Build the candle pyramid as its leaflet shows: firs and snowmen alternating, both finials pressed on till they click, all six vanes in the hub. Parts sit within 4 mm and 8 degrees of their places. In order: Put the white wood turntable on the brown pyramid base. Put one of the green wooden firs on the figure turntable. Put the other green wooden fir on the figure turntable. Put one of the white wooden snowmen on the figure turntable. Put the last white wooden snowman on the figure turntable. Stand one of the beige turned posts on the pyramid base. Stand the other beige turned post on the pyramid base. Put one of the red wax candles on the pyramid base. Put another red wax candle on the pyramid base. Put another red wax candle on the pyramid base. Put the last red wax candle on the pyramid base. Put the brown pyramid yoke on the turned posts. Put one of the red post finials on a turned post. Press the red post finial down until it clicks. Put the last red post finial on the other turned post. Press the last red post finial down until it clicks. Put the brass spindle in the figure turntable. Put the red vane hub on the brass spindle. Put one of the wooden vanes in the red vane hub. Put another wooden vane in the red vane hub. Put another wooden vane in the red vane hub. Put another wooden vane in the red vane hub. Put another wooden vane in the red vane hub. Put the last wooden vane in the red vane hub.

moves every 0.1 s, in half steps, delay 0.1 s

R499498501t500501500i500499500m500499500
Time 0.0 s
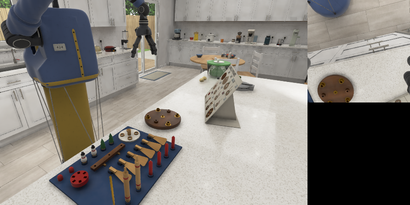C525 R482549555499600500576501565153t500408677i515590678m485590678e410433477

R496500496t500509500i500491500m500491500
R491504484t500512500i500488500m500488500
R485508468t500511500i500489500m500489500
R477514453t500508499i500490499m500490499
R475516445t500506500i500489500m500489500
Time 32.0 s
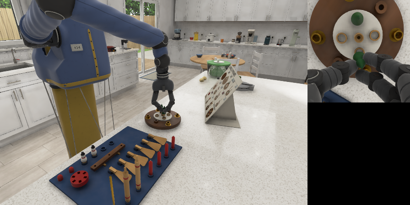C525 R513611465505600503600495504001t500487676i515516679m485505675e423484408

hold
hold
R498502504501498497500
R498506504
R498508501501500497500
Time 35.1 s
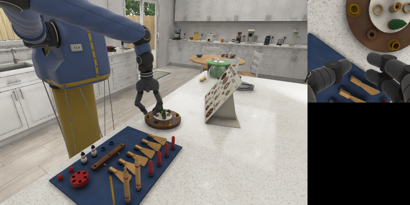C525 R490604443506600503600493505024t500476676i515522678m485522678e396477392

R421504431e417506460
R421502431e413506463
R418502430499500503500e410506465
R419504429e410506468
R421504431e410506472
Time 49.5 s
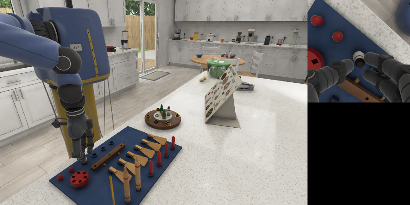C525 R431619385497600506496494600013t500482677i515517678m485517678e335486374

Rt500499500i500500499m500495500
Ri500500499m500495500
Rm500495500
Rt500501500m500498500
Rt500504499i500497499m500499499
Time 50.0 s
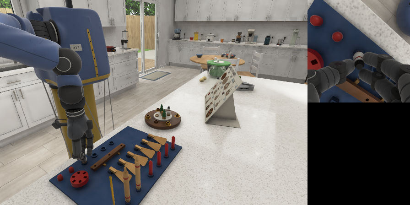C525 R431619385497600506496494600008t500482677i515516678m485509678e335486374

R501488504t500507497i500495498m500498498
R502476506500498500500t500508497i500493498m500496498
R515468521500492500500e515482504
R530468540500484500500e536478507
R550476562501476502500i500492497e563482507
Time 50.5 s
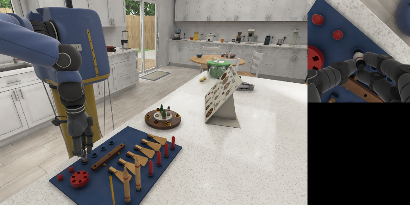C525 R433615387498600506492494600003t500486676i515516678m485506676e338482375

R563486578501470502500i500491497e579488509
R569492586500466500500e591490512
R567492587500466500500e592486517
R568490587500466500500
R568490587500464500500
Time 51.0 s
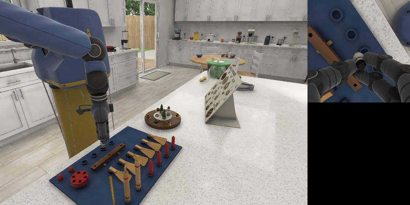C525 R449612407495600505465494593002t500486676i515516678m485505676e361478379

R569490589500464500500
R569490589500466500500e595492532
R568492587500466500500e592490534
R569490586500466500500e592490538
R569490586500466500500e593492543
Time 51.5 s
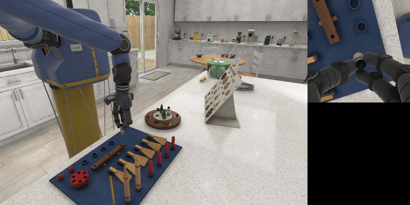C525 R467611429493600503437494578002t500486676i515516678m485505676e386475388

R568492587500466500500e591494547
R569492589502464499500e589496551
R569490589502464499500e585494553
R569490586500466500500e586494557
R568490587500466500500e585496563
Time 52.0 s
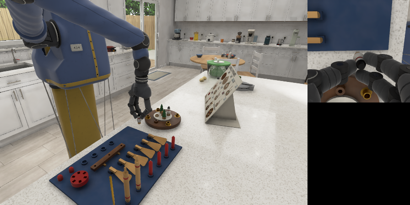C525 R485609451492600501416493554002t500486676i515516678m485505676e410472403

R569492589500466500500e583498567
R566492585500466500500e578498567
R562492579500468500500e569498564
R552496568500474500500e558502555
R532508543499484498500e538510534
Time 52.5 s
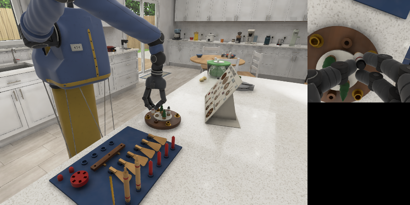C525 R502608472491600499404492527002t500486676i515516678m485505676e430470420

R514516520501492497500t500504499i500490496e519514514
Re506514501
R498502501
hold
R501498504
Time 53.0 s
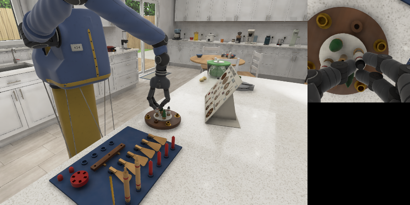C525 R505610475492600499403493522003t500485676i515515678m485505676e432471422

hold
hold
hold
R497500502
hold
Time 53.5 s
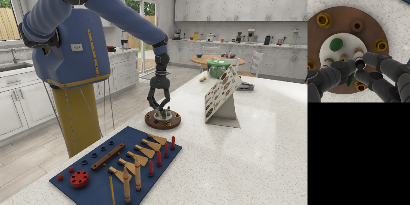C525 R505610476492600499403493522003t500485676i515515678m485505676e432472422

hold
hold
R501500502502500499500
R500502500503500498500
R497506499505500497500
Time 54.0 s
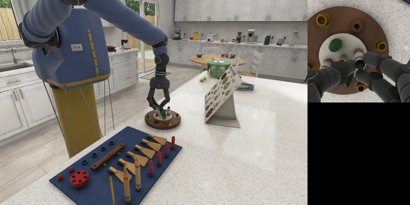C525 R505611475493600500403493522003t500485676i515515678m485505676e431472421

R497508499505500497500
R498508501
R499504503
R501502504
hold
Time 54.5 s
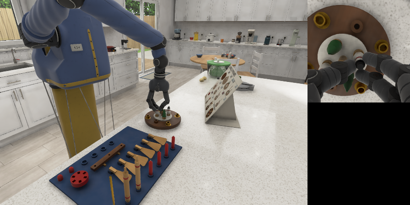C525 R505613475495600502403494522003t500485676i515515678m485505676e430474418

hold
hold
hold
R499500503i500494498
R499504503502500499500t500502499i500498499
Rt500499500i500501500m500501500
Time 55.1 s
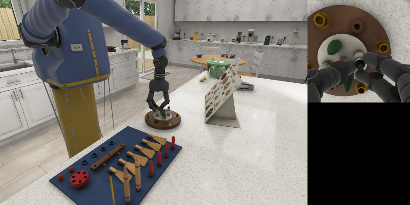C525 R504613475495600502403494522003t500485676i515515678m485505676e430475418

Rt500497500i500502500m500503500
Rt500496500i500503500m500504500
R499498503t500496500i500504500m500505500
Rt500496500i500505500m500511501
Rt500497500i500502500m500511502
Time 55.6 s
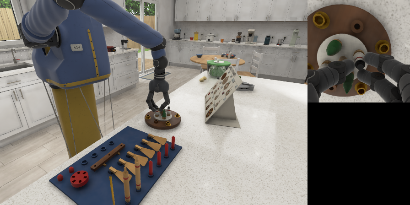C525 R504614475495600503402495522010t500481676i515519678m485509676e429475417

R499496503
R499486503
R499476503m500502501
R499464503
R499460498t500498500i500501500m500503500
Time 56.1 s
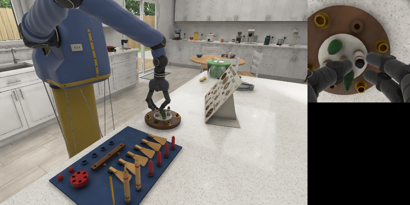C525 R504611475495600503402495522020t500478676i515521678m485520678e428473417

R496460473498502501500
R491466445498504501500
R488470416500506500500
R485478401500506500500e449486462
R482480393498508501500
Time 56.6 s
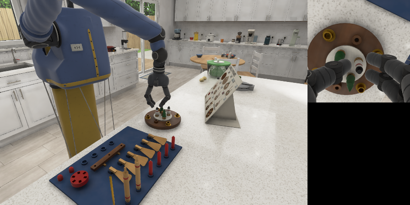C525 R503602461495600503403495525023t500476677i515522678m485522678e418467411

R483478395498506501500
R484478397498506501500
R484480397498506501500
R483480395497508499500e460492477
R482480393497508499500
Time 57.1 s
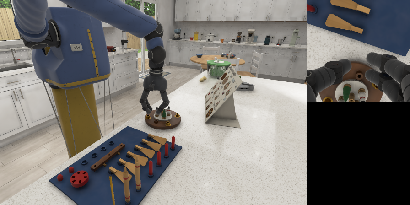C525 R499598433495600503405494530023t500476677i515522678m485522678e405465402

R485478394497508499500
R483478395498506501500
R485478394498506501500
R483480395498506501500e478496489
R484480397496506501500
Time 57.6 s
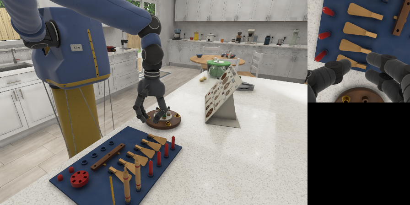C525 R494593405495600503407494536023t500476677i515522678m485522678e396463397

R484478397496508501500
R484478397497508499500
R483478395497506499500
R483478395498506501500e495528486
R484478397498506501500e501532487
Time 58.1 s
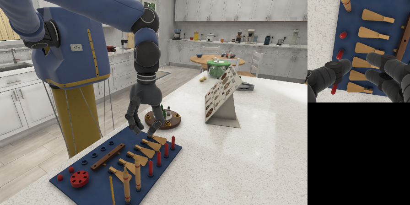C525 R490588376495600502409494542023t500476677i515522678m485522678e391464395

R484482404498506501500
R486486420496506501500
R493500451
R496510481
R498512497
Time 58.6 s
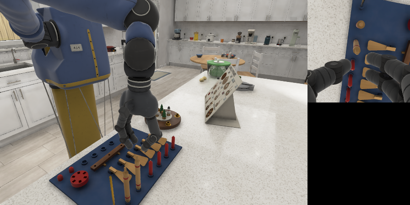C525 R488586356494600502411494546023t500476677i515522678m485522678e392468393

hold
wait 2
R501496504
hold
R501496504
R501494504
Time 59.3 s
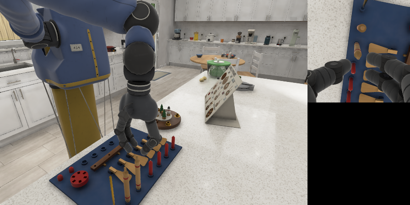C525 R487587355494600501411495546023t500476677i515522678m485522678e392468393

hold
hold
hold
R499508503500502500500
R501520502
R501538502
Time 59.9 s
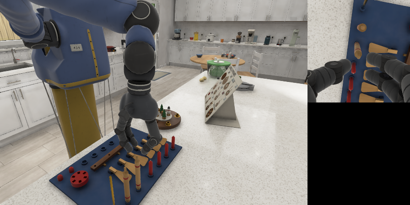C525 R488589355494600501412495546023t500476677i515522678m485522678e392470393

R502552503
R499560503
R498558504t500503500i500497500m500497500
R498544504t500503499i500498499m500498499
R501526504t500503500i500498500m500497500
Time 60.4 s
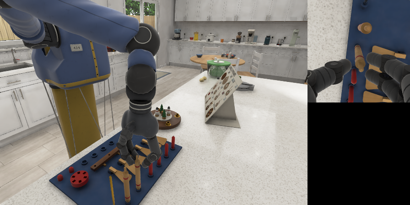C525 R488603355494600501412494546021t500478676i515521678m485521678e394478391

R501510504500500500500t500502500i500498500e509528496
Rt500501501i500499501
Rt500502500i500498500m500499500
Rt500499500i500501500
Rt500499500i500501500
Rt500499500i500501500
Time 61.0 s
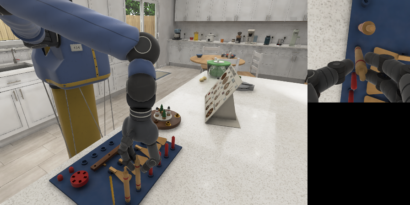C525 R488605355494600501412494546017t500480677i515519678m485519678e394480390

R498498504
hold
hold
R499496503
hold
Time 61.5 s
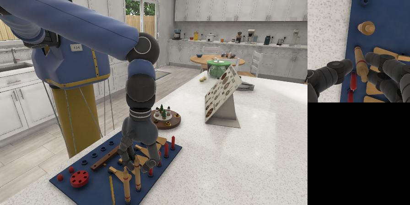C525 R488606355494600501412494546017t500480677i515519678m485519678e394480390

hold
hold
hold
hold
R499500503t500505500i500495500m500496500
